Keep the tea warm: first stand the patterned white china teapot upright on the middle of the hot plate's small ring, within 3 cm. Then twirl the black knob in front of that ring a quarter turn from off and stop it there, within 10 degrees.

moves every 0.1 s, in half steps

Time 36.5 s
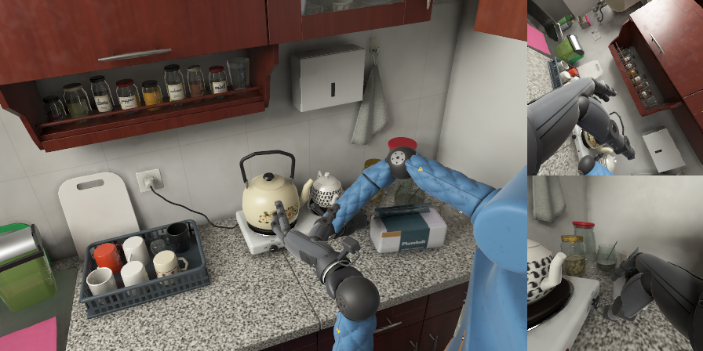C530 R563705522516575564593467516033t517511624i526578625m506543575r487540566e588630491 L514611418519483597597489479096t517513622i529394623m506393625r482393621e532694352

R510520512t500503500
R506512505t500503500i500495500m500500499
Rt500514499i499485498m500500497r500500498
R500496497t499501500i500501500m500501500r500500501
Rm500500501r500500501
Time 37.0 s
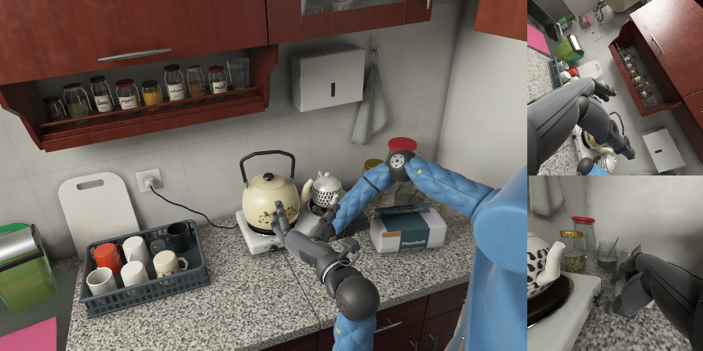C530 R564709525516575564593467516019t517520623i526569624m506544573r487540566e589632491 L514611418519483597597489479096t517513622i529394623m506393625r482393621e532694352

Rt500494500i501509501
hold
R501498499501500499500
R502506504503500494500
R501518511504500490500
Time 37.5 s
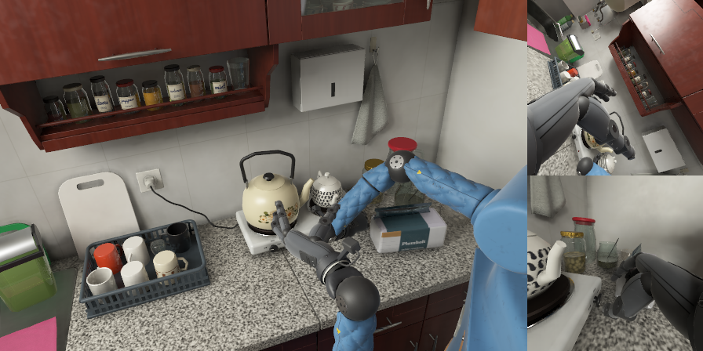C530 R564709525517575564592465516029t517515623i526578625m506544575r487540567e588633491 L514611418519483597597489479096t517513622i529394623m506393625r482393621e532694352

R502524515505498488500
R501524517504498487500e488546492
R502522515505500488500
R505520515504500493500
R505514515
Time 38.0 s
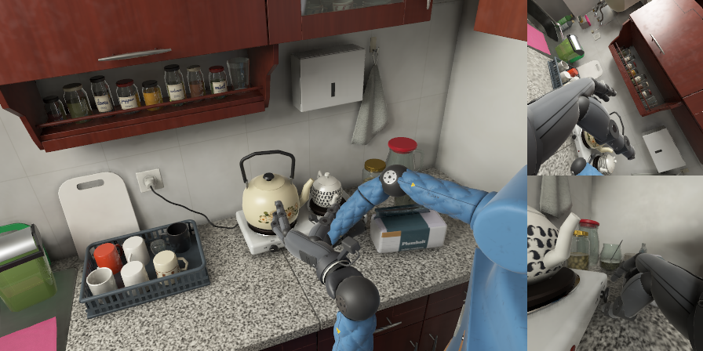C530 R564716530525570567588455515029t517515623i526578625m506544575r487540567e584643488 L514611418519483597597489479096t517513622i529394623m506393625r482393621e532694352

R503510514501500499500
Re503516500
R501498499
hold
R501496499t500504500i500497500
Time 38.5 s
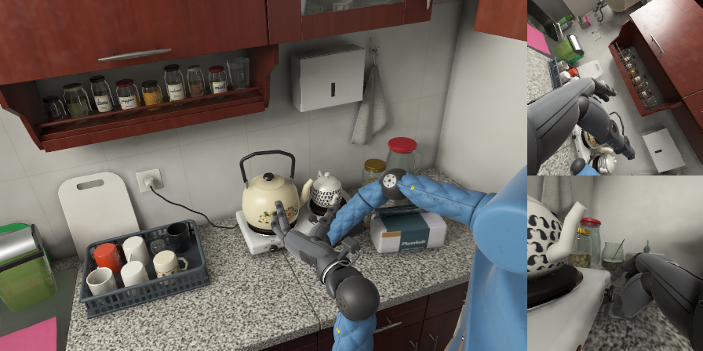C530 R565718533525569567588454514029t517515623i526578625m506544575r487540567e585646489 L514611418519483597597489479096t517513622i529394623m506393625r482393621e532694353

Rt500506500i500495500
hold
Rt500504500i500495500
Rt500503500i500495500
Rt500503500i500495500
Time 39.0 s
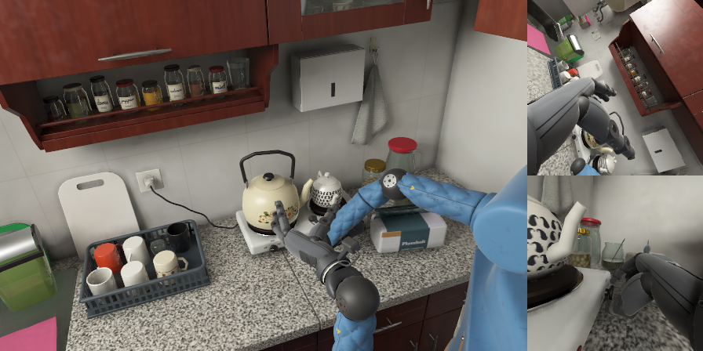C530 R565718533525569567588454514019t517521623i526571625m506544575r487540567e585646489 L514611418519483597597489479096t517513622i529394623m506393625r482393621e532694353

Rt500503500i500495500
Rt500504500i500495500
Rt500499500i500495500
Rt500503500i500496499
Rt501511498i499489497m500500497r500500497
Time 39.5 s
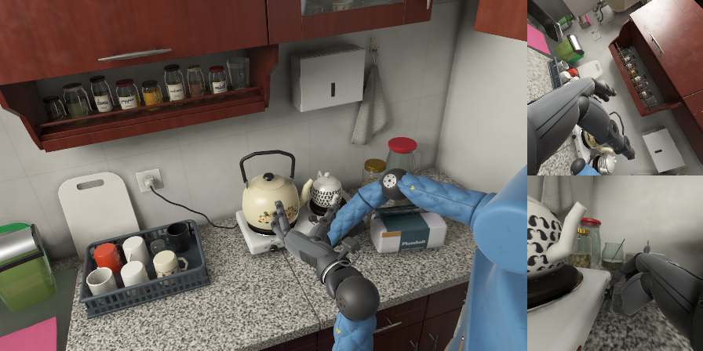C530 R565718533525569568588454514016t517522624i525566625m506544575r487540567e585646489 L514611418519483597597489479096t517513622i529394623m506393625r482393621e532694353

Rt502518495i499484494
R503496497499500501500t501514497i499488496m500500497r500500497
R503496497495500514500t501515497i499486496m500500497r500500497
R506494497491500527500t502517496i499484495m500500497r500500497
R507496495490500532500t503518495i499482494m500500497r500500497e542478531
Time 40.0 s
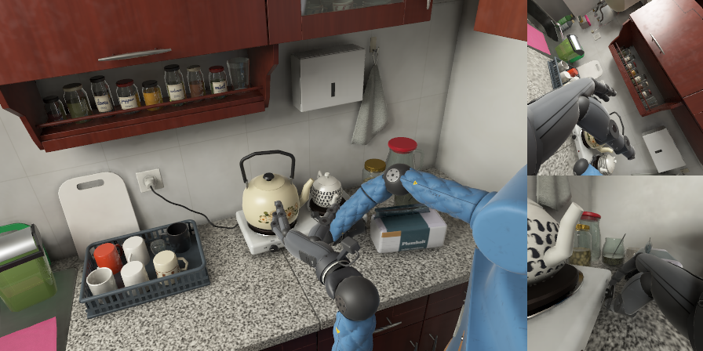C530 R564718533519573566591462516013t516525623i525565625m506544570r487540562e589642492 L514611418519483597597489479096t517513622i529394623m506393625r482393621e532694353

R507496498489500530500t503519495i498481493m500500497r500500497e554486533
R506496497487500532500i498480493m500500497
R506496497489500533500t503519495m500500497r500501497
R507496495490500532500m500500497e559496527
R507496495490500532500e563502525
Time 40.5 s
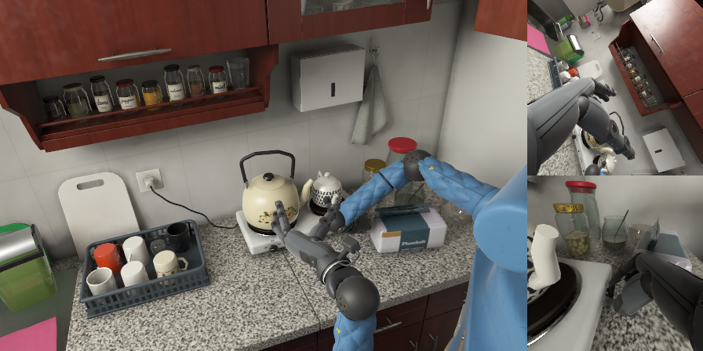C530 R565718533495581558598493518012t515526623i525564625m506544566r487541558e605638501 L514611418519483597597489479096t517513622i529394623m506393625r482393621e532694352

R507498495487500532500t504519495m500501498r500501499e562498521
R505498494487500532500
R507498493489500533500
R507498493489500530500t504518495i499482493r500501500
R504498493492500517500t503512497i499489496m500500502r500500502
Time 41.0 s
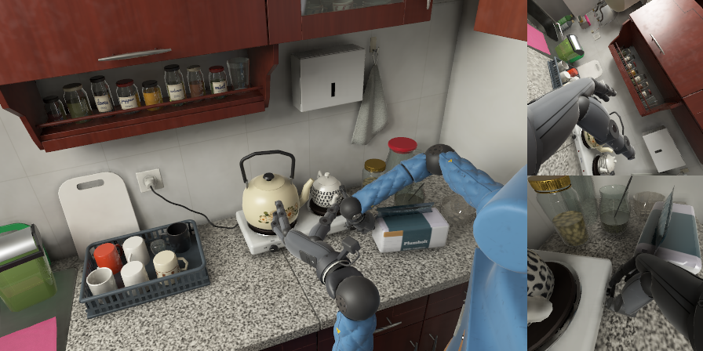C530 R565718534468581548595527518011t515527623i525564625m506545563r486542557e622637505 L514611418519483597597489479096t517513622i529394623m506393625r482393621e532694352

R502498491497500506500t502501499i500501499m500499504r500499505
Rt502493500i501509500m500499509r500497507
Rt502491500i501509500m500500506r500498507
Rt501492501i501508500m500501506r500499505
Rm500500504
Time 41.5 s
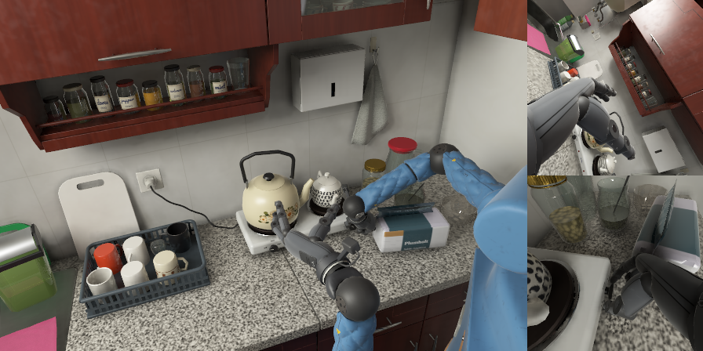C530 R565718533466581547594530517022t517520623i526573625m506544571r487540565e623637506 L514611418519482597597489479096t517513622i529394623m506393625r482393621e532694352

Rt500499500i500501500
R501496499501500499500i500499500m500500502
R500496497505500486500m500500501
R497496497509500473500i500499500
R494496495511500470500
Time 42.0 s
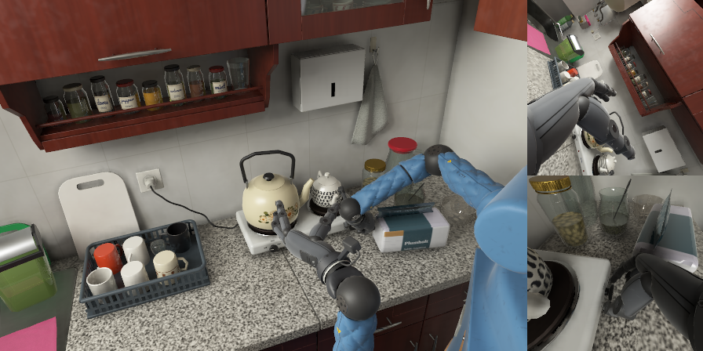C530 R565718533475583550597519518024t517518623i526575625m506544575r487540566e618637505 L514611418519483597597489479096t517513622i529394623m506393625r482393621e532694352

R496496496511500470500
R498498496511500467500m500500499
R498498496511500467500
R496496496511500470500
R496498496511500470500
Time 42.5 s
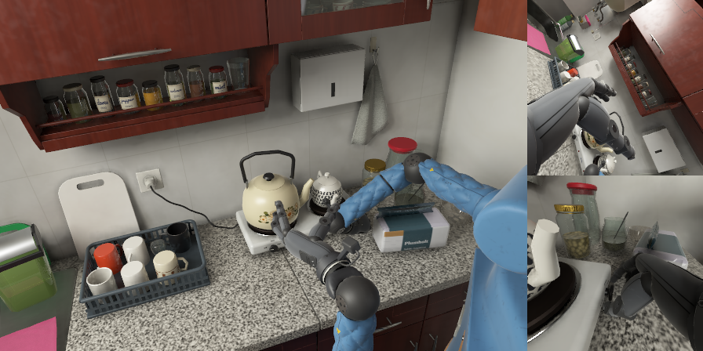C530 R565718533500581559597487518024t517518623i526574625m506544575r487540566e602641499 L514611418519483597597489479096t517513622i529394623m506393625r482393621e532694352

R496498496513500468500
R498498496513500468500
R498498496511500470500
R498498496510500471500
R498498496506500481500
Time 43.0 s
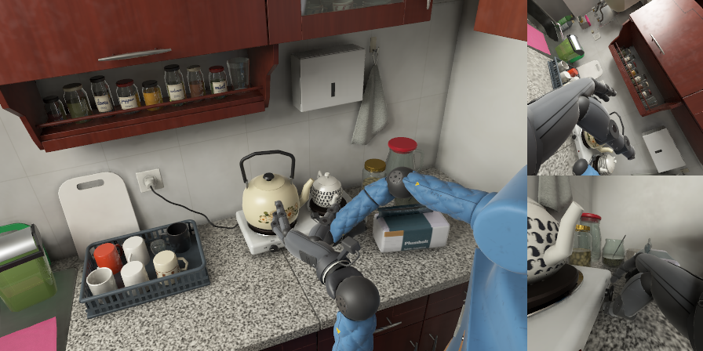C530 R565718533522571567589457515024t517518623i526574625m506544575r487540566e589648492 L514611418519483597597489479096t517513622i529394623m506393625r482393621e532694352

hold
hold
Rt500502500i500498500
Rt500504500i500496500
Ri500496500
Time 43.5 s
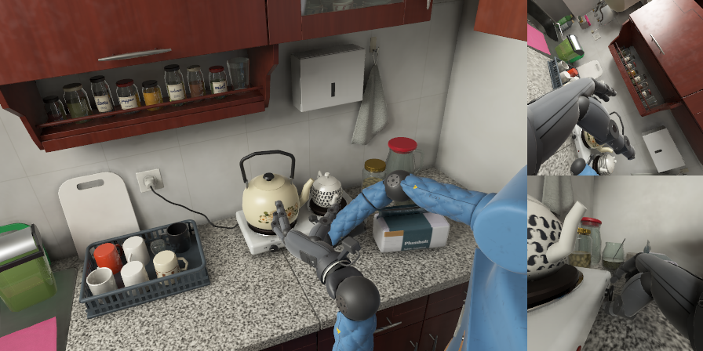C530 R565718533524570567588455515022t517520623i526572625m506544575r487540566e588649491 L514611418519483597597489479096t517513622i529394623m506393625r482393621e532694352

Rt500504500i500496500
Rt500503500i500496500
Rt500503500i500496500
Rt500498500i500496500
Rt500499500i500501500
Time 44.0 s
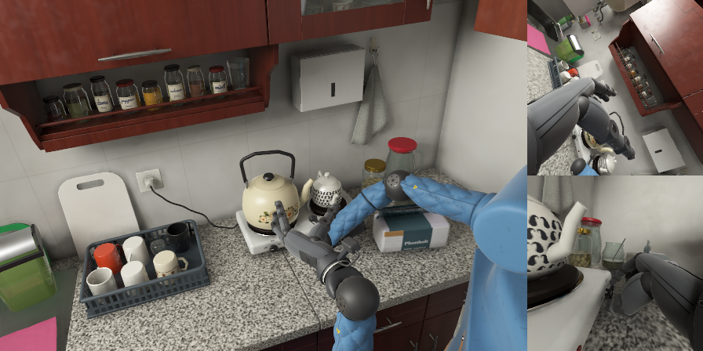C530 R564718533524570567588455515016t517523623i525567625m506544575r487540566e588649491 L514611418519483597597489479096t517513622i529394623m506393625r482393621e532694352

Rt500506499i500495499m500500499
Rt500510499i499492498m500500497r500500497
R501496496500500503500
R503496497496500513500t501509499i500492498m500500497r500500497
R507496498491500524500t501509498i499491497m500500497r500500497
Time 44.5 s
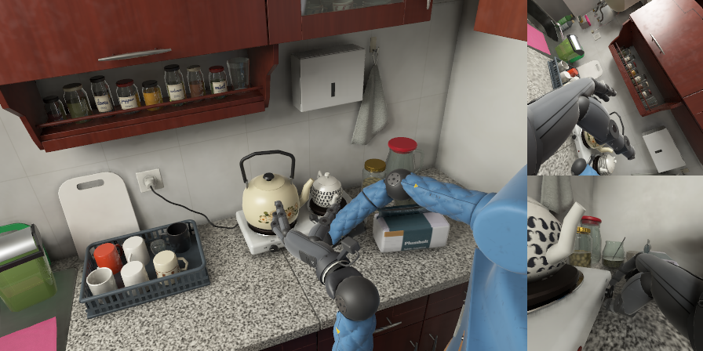C530 R564718533521572567590459516014t517525624i525566625m506544572r487540563e590647492 L514611418519483597597489479096t517513622i529394623m506393625r482393621e532694352

R507494498489500530500m500500497r500500497
R507494498489502533500t501510498i499490498m500500497r500500497
R506496497489500533500t502512497i499488497m500500497r500500497
R506496497490500532500t502513497m500500497
R506496497489500530500t502514497i499486496m500500497r500501498
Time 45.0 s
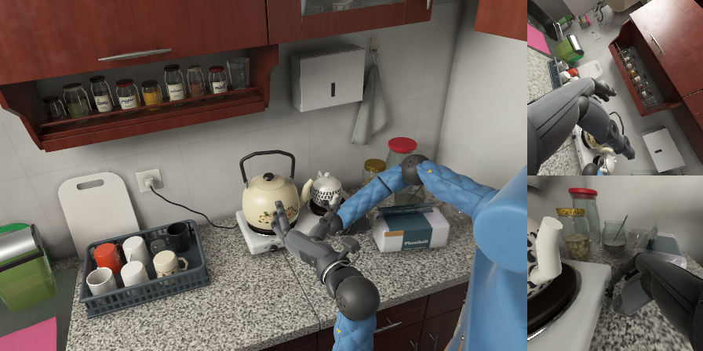C530 R565718533498581559598489518013t517525623i525566625m506544567r487540559e603640500 L514611418519483597597489479096t517513622i529394623m506393625r482393621e532694352

R504496498487500532500t502516496i499484494m500500497
R506498497489500533500t502517496i498482494m500501498r500501499
R506498497489500533500t502518495i498481493r500501499
R504498496489500530500t503518495r500501499
R504498496490500529500r500501499
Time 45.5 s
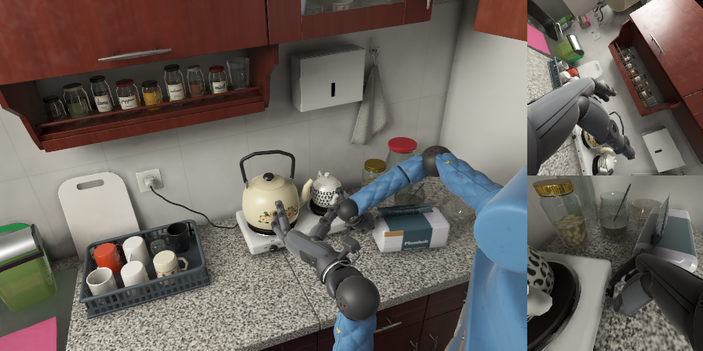C530 R565718533475583551597518518012t516526623i525565625m506545564r487541557e619638505 L514611418519483597597489479096t517513622i529394623m506393625r482393621e532694352

R503498494494500519500
hold
hold
Rt503513497i499485496
Rt501504499i500495499
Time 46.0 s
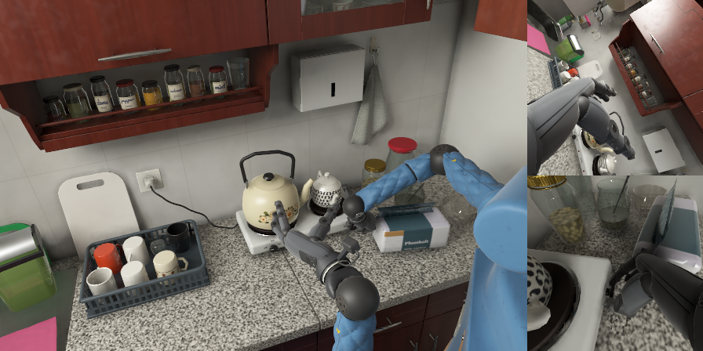C530 R565718533466581548594530517012t516526623i525566625m506545564r486542556e624638506 L514611418519483597597489479096t517513622i529394623m506393625r482393621e532694352

Rt500499500i500501500
Rt499499500
Rt499498500i500501499
Rt500498500i500501500
Rt500494500i500504500m500500502r500499502
Rt501495500i501505500m500499505r500499505
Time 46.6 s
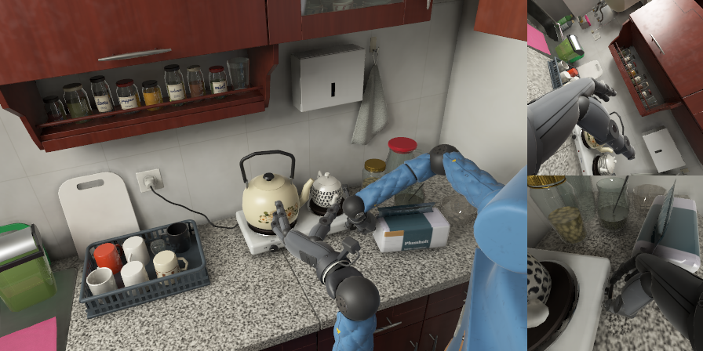C530 R565718533466581548594529517019t516522623i526571625m506545564r487542557e624638506 L514611418519483597597489479096t517513622i529394623m506393625r482393621e532694352

Rm500498507r500498506
Rm500499507r500499506
R501494496t500497500i500502500m500500506r500500505
R504484487t500495500i500504500
R505474474r500500502
